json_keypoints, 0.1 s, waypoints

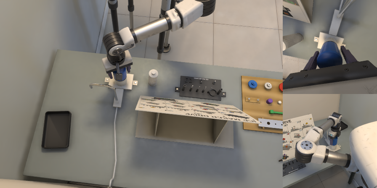R 618 88 948, 0 1 -100, 65 -76 -1, 70. Base. Camera 1035 325 1901, -35 -11 -93, -32 95 0
{"arm": {"points": [617.9, 87.1, 1068.2, 588.6, 122.4, 948.6, 646.8, 54.4, 947.8]}, "base": [0.0, 0.0, 0.000]}

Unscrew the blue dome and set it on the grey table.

{"arm": {"points": [617.4, 87.3, 1067.4, 607.7, 132.2, 947.8, 627.9, 45.0, 947.0]}, "base": [-0.1, -0.2, 0.000]}
